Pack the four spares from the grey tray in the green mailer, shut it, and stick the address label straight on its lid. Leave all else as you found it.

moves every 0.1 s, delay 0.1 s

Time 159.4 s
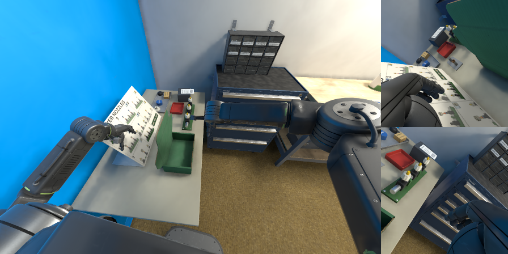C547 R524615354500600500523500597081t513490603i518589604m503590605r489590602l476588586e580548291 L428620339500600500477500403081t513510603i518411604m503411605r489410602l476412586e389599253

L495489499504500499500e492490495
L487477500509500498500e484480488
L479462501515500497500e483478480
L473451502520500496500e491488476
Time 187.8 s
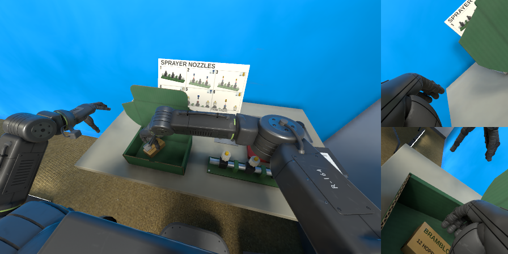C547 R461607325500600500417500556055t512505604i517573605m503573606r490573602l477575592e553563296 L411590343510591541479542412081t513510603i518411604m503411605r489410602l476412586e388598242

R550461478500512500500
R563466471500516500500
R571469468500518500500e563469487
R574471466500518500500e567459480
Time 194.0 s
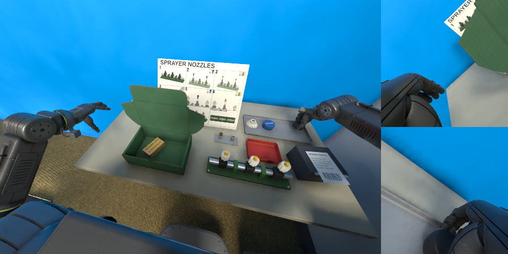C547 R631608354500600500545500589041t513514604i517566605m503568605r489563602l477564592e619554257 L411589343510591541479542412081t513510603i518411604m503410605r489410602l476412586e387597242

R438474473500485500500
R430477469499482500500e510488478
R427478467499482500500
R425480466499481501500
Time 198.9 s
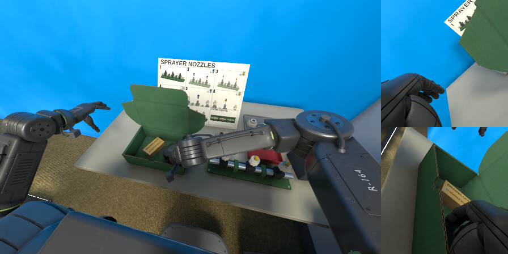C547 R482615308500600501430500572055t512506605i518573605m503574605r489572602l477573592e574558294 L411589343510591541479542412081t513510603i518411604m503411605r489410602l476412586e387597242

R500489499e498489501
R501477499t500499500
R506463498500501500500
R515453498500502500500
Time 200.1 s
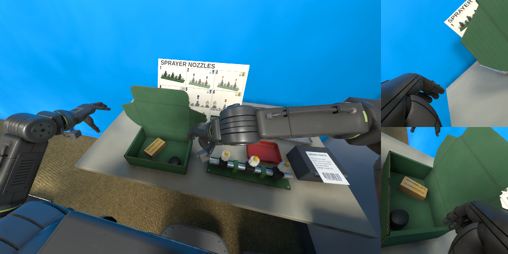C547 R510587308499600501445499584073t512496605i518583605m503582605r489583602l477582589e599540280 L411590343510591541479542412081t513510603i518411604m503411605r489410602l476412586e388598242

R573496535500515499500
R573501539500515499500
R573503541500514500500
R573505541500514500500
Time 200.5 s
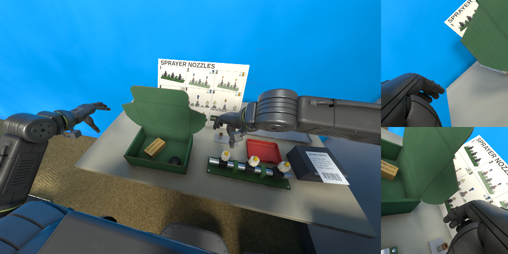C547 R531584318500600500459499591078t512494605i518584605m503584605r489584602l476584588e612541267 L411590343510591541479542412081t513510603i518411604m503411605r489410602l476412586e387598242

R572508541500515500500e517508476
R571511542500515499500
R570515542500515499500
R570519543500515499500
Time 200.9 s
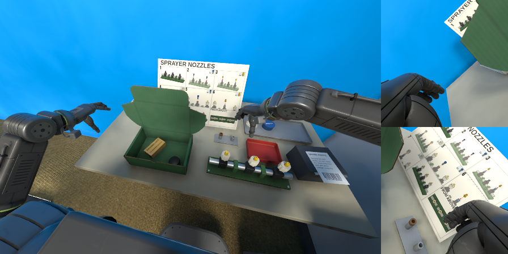C547 R553586331499600500473500596077t512494605i518584605m503584605r489584602l476584588e618544259 L411589343510591541479542412081t513510603i518411604m503411605r489410602l476412586e387598242

R570521542501515499500
R569522542501515499500
R569522542501514499500
R567521542501514499500e493510513
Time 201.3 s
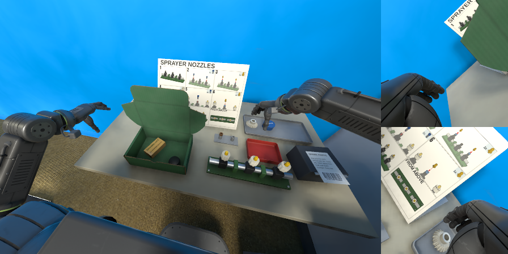C547 R575592344499600499488501599077t512494605i518584605m503584605r489585602l476584588e619547257 L411589343510591541479542412081t513510603i518411604m503411605r489410602l476412586e387598242

R562520539501513499500e491508515
R554517534501512499500e490507516
R538512523e492505512
hold
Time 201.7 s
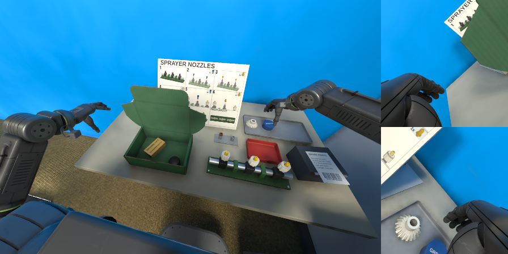C547 R594598356499600499502501600077t512494605i518584605m503584605r489585602l476584588e617550261 L411589343510591541479542412081t513510603i518411604m503411605r489410602l476412586e387598242

R508503505
hold
R500500500
hold
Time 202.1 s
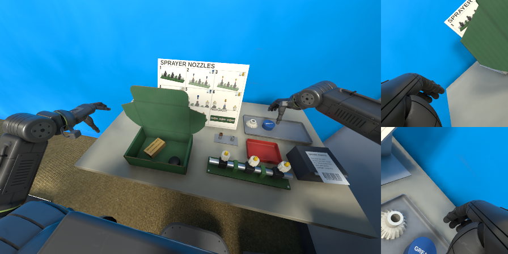C547 R599600359500600500506500600077t512494605i518584605m503584605r489585602l476584588e616551263 L411589343510591541479542412081t513510603i518411604m503411605r489410602l476412586e387598242

hold
hold
hold
R499499499
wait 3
R500511499
R500523499
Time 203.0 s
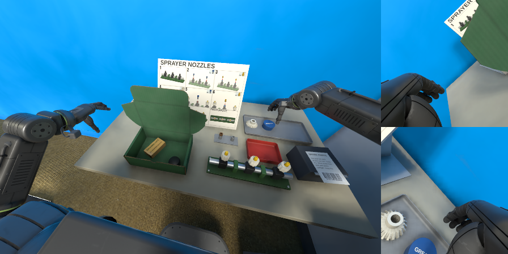C547 R599600359500600500506500600077t512494605i518584605m503584605r489585602l476584588e616551263 L411589343510591541479542412081t513510603i518411604m503411605r489410602l476412586e387598242

R500530499
R500531499
R500528499
R500524499t500502500i500497500m500497500r500497500l500498501
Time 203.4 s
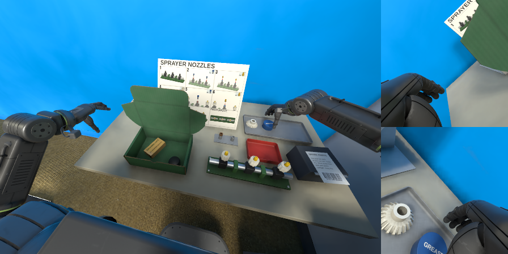C547 R599609359500600500506500600077t512494605i518584605m503584605r489585602l476584588e615554263 L411589343510591541479542412081t513510603i518411604m503411605r489410602l476412586e387598242

R500518499t500508500i500491500m500491500r500492500l500493503
R500511499t500511500i500488500m500488500r500488500l501490504
Rt500510500i500488500m500488500r500488500l501491503
Rt500510500i500490500m500490500r500489500l500492501
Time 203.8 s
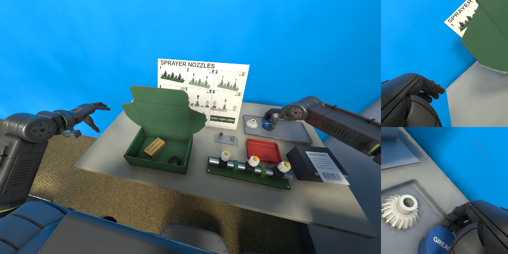C547 R599615359500600500506500600058t513504605i518574605m503574605r489574602l477576591e615557264 L411589343510591541479542412081t513510603i518411604m503411605r489410602l476412586e387598242

Rt500509500i500495500m500495500r500495500l500495500
Rt500500499i500499500m500499500r500495500l500495500
Rt500506500i500497500m500499500l500496500
Rt500512499i500494499m500497499
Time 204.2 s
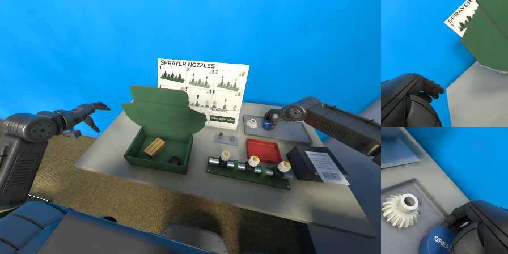C547 R599615359500600500506500600050t513506605i518568605m503569605r489566602l477568592e615557264 L411589343510591541479542412081t513510603i518411604m503411605r489410602l476412586e387598242

Rt500515499i500493499m500496499
Rt501516498i500491499m500493499l500499500
Rr500497500l500497500
hold
R500498499
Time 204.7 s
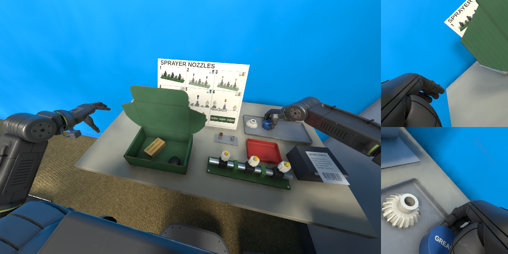C547 R599615359500600500506500600048t513508604i518568605m503569605r489564602l477565592e615557264 L411589343510591541479542412081t513510603i518411604m503411605r489410602l476412586e387598242

R500491499
R499482498
R494471495500499500500e503486497
R487465490500497500500e505483494
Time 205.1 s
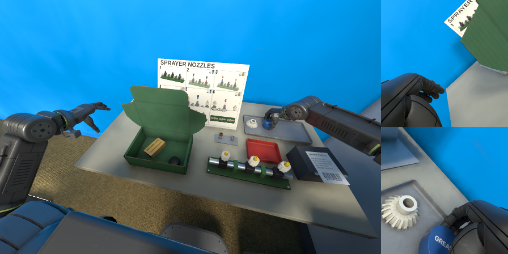C547 R599613359500600500506500600047t513508604i518567605m503569605r489563602l477563592e615557264 L411589343510591541479542412081t513510603i518411604m503411605r489410602l476412586e387598242

R472463481500492500500e507481489
R456465471499486501500
R444468463499482501500
R437469458499480501500
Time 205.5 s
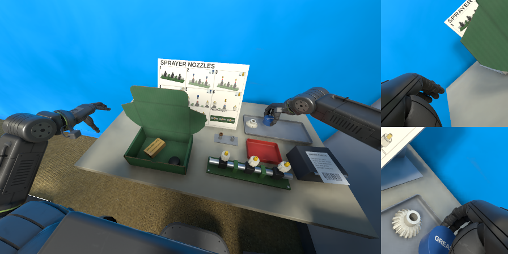C547 R592603355500600500499500600047t513508604i518567605m503569605r489563602l477563592e617551261 L411589343510591541479542412081t513510603i518411604m503411605r489410602l476412586e387598242

R434470456500479500500t499516498i499491499
R433470456500478500500
R432470456500478500500
R432471455499478501500e497485503
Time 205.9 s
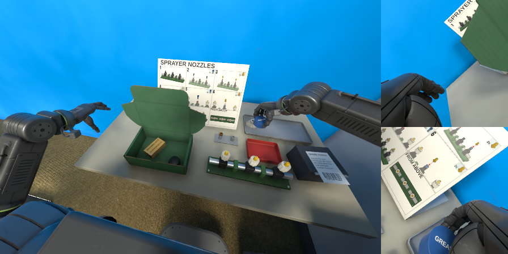C547 R573593343500600500478500598047t513508604i518567605m503569605r489563602l477563592e619548257 L411589343510591541479542412081t513510603i518411604m503410605r489410602l476412586e387598242

R431474455499478501500
R431478454499478501500
R430483454499478501500
R429488454500479501500
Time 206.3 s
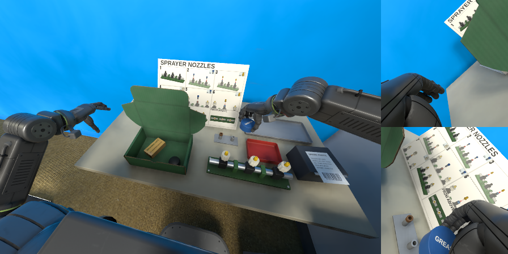C547 R552585330500600500457500590047t513508604i517567605m503569605r489563602l477563592e618544259 L411590343510591541479542412081t513510603i518411604m503411605r489410602l476412586e387598242

R428491453500479500500e479489527
R428494454500479500500e474488531
R428497459499478501500e468488535
R428501467499478501500
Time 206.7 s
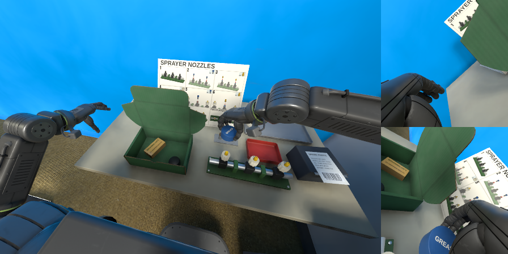C547 R530582317500600500438500579047t513508604i517567605m503569605r489563602l477563592e613541266 L411590343510591541479542412081t513510603i518411604m503411605r489410602l476412586e387598242

R429508485499478501500
R429516503500478501500
R430523520500478501500
R431527530500479501500
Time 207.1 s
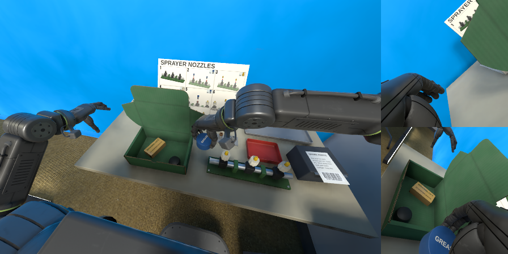C547 R508584311500600500422501562047t513508604i517567605m503569605r489563602l477563592e600539279 L411589343510591541479542412081t513510603i518411604m503411605r489410602l476412586e387598242

R437527532500481501500
R445524529501483501500e444519527
R462517519e461515517
R478509510e477508509
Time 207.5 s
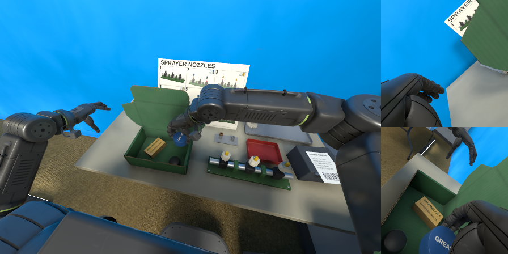C547 R489592320501600499410501544047t513508604i517567605m503569605r489563602l477563592e582546291 L411590343510591541479542412081t513510603i518411604m503410605r489410602l476412586e388597242

Re489504504
R497501501501499501500
hold
hold
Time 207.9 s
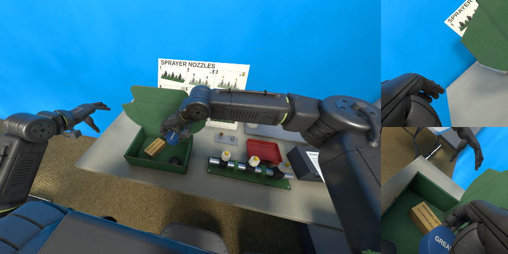C547 R483594323500600500408500539047t513508604i517567605m503569605r489563602l477563592e576547293 L411589343510591541479542412081t513510603i518411604m503411605r489410602l476412586e388598242

hold
R502513498500499500500
R503527498500498500500
R504539498500497500500
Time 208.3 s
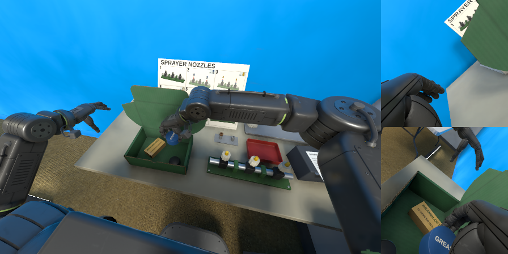C547 R483596323500600500408500539047t513508604i517567605m503569605r489563602l477563592e577548293 L411589343510591541479542412081t513510603i518411604m503411605r489410602l476412586e388598242

R504542498
R503539498
R502533498e498517500
R501526498e498511500
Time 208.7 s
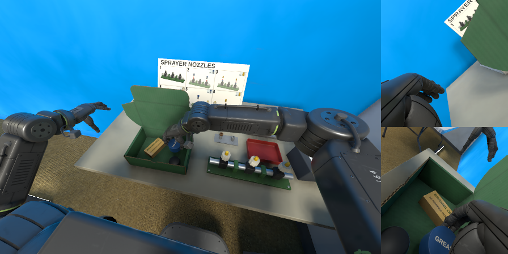C547 R484608322500600500407500537047t513508604i517567605m503569605r489563602l477563592e577555293 L411589343510591541479542412081t513510603i518411604m503411605r489410602l476412586e388597242

R501519498t499512499i500494499m501495499
R501513499t500504500i500498500m500498500r500499500
R501507499t500499500i500501500m500501500r500501500l500501500
Rt500499500i500501500r500502500l500502500
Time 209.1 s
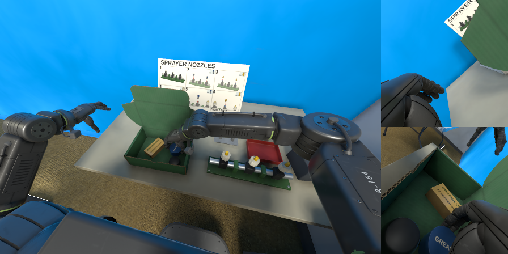C547 R484615322500600500407500537049t512507604i518568605m503569605r489563602l477563592e577558293 L411589343510591541479542412081t513510603i518411604m503411605r489410602l476412586e388598242

R500501499t500499500i500502500m500502500r500503500l500503500
Rt500498500i500503500m500503500r500503500l500503500
Rt500495500i500506500m500506500r500507500l500507500
Rt500495500i500507500m500506500r500512500l500512499
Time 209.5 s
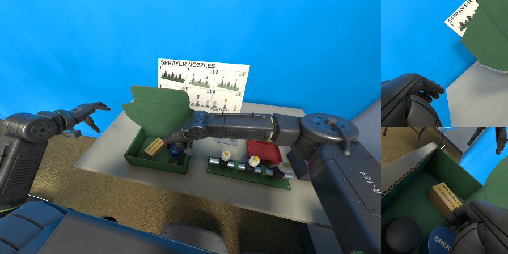C547 R484615322500600500407500537054t512505604i518571605m503572605r489567602l477567592e576559293 L411589343510591541479542412081t513510603i518411604m503411605r489410602l476412586e388598242

Rt500497500
hold
Rl500502499
R502499498t500501500
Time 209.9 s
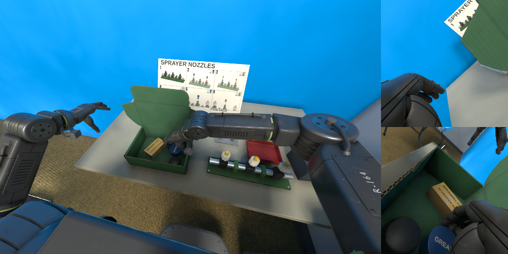C547 R484615322500600500407500537064t512501604i518577605m503577605r489578602l477578591e576559293 L411589343510591541479542412081t513510603i518411604m503411605r489410602l476412586e388598242

hold
hold
Rl500499501
hold
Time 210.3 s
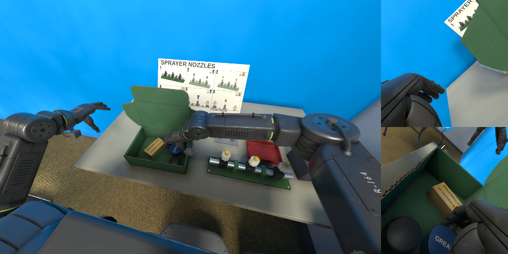C547 R484615322500600500407500537063t512501604i518577605m503577605r489578602l476579590e577559293 L411589343510591541479542412081t513510603i518411604m503411605r489410602l476412586e388598242

Rl501500500
hold
Rl500501500
R501494499
R501483499500499500500
R504469497500500500500
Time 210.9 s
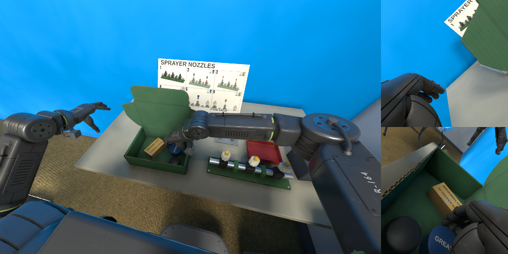C547 R484615322500600500407500537063t512501604i518577605m503577605r489578602l477579590e577559293 L411589343510591541479542412081t513510603i518411604m503411605r489410602l476412586e388598242

R509456494500501500500
R520451487500506500500
R535451478500511500500
R549454470500516500500e549467475
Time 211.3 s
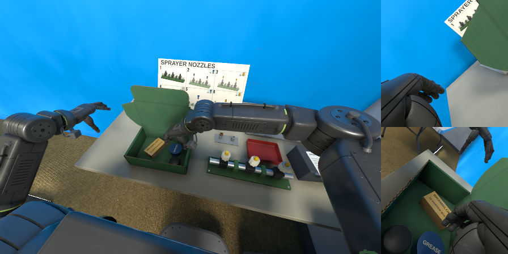C547 R488602320500600500408500539063t512502604i518577605m503577605r489578602l477578591e580553292 L411590343510591541479542412081t513510603i518411604m503410605r489410602l476412586e388598242

R559457465500519500500
R564461467500521500500t500505500i500495500m500495500r500496500l500495501
R567467475500521500500
R569475491499521499500t500505500i500495500m500495500r500496500l500495501
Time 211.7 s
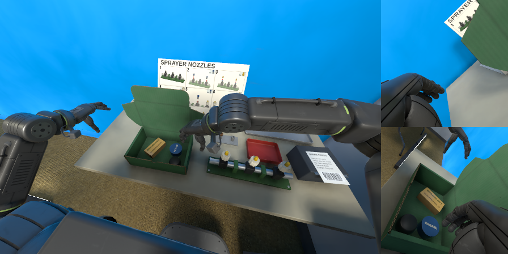C547 R505589311499600501417499556057t513504604i518574605m503574605r489576602l477574592e596544283 L411589343510591541479542412081t513510603i518411604m503410605r489410602l476412586e387598242

R572484509499521499500i500499500m500499500r500495500l500499499e546494454
R573491525499521499500t500507500i500496500m500498500l499501499e539498457
R573497536500521500500t500501500i500499500m500499500l499503498
R571502544500521500500t500507500i500496500m500497500l499503498
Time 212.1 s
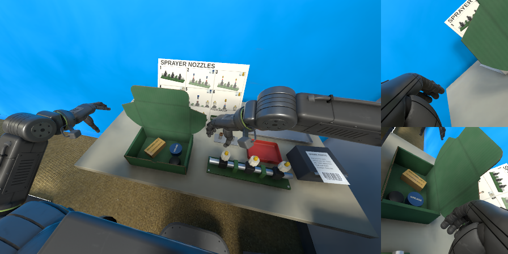C547 R526584314500600500432500573048t513510604i518570605m503571605r489570602l478569593e610541269 L411589343510591541479542412081t513510603i518411604m503411605r489410602l476412586e387598242

R568508549500521500500t500499500i500500501m500499500
R565513554500522499500t500498500i500501500
R562517557500522499500i500501500
R560519559500522499500e497508506
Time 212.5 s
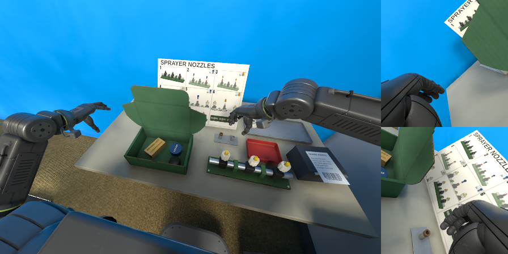C547 R546586329499600500450500586047t513510604i518570606m503570605r489570602l478569593e617544261 L411589343510591541479542412081t513510603i518411604m503411605r489410602l476412586e387598242

R559520560501521499500e494507510
R558520561501521499500
R558521561501521499500
R555520558501521499500
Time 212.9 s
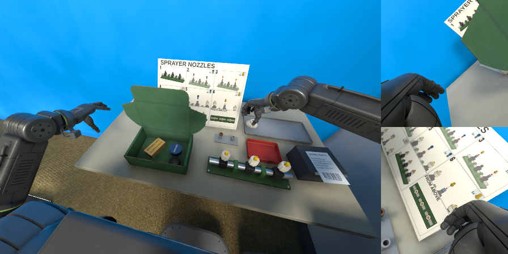C547 R566593350499600499473500596048t513509604i518570606m503570605r489570602l478569593e615547265 L411589343510591541479542412081t513510603i518411604m503411605r489410602l476412586e387597242

R550518552501519499500
R539514540501515499500
R525509525
hold
